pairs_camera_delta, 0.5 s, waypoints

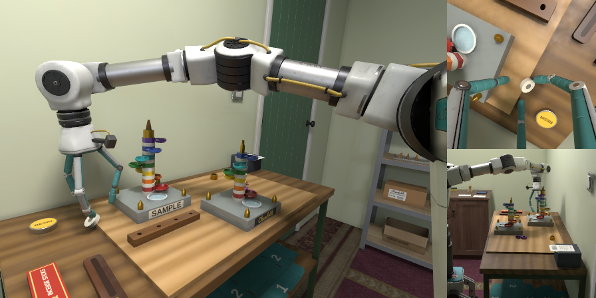R -312 137 553, 1 94 35, -72 25 -65, 54, tips 0 -34 200, 29 17 199, -29 16 199. Base. Camera 310, 7 -98 -18

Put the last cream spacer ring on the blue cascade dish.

position x=-3 y=+29 z=+9 rotation rx=-0.1 ry=+0.5 rz=+0.1 grip=-1 thumb thumb_x=+0 thumb_y=+0 thumb_z=+0 index index_x=+0 index_y=+0 index_z=+0 middle middle_x=+0 middle_y=+0 middle_z=+0 | base forward=+0 left=+0 turn_left=+0.0
